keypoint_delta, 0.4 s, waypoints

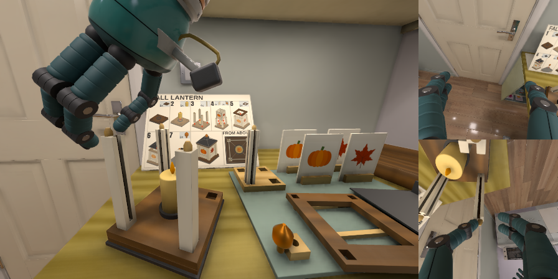R -126 24 168, -61 78 13, -20 0 -98, 34, tips 0 -26 146, 12 25 147, -12 25 147. L -472 -102 117, -15 64 75, 98 -1 21, 126, tips 0 75 145, 12 -74 147, -12 -74 147. Base. Head 0 14. Camera 215, 0 24 97, 100 0 0

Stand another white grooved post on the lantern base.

R501521499501500503499500495t500500500i500500500m500500500 L500500500 B500500500
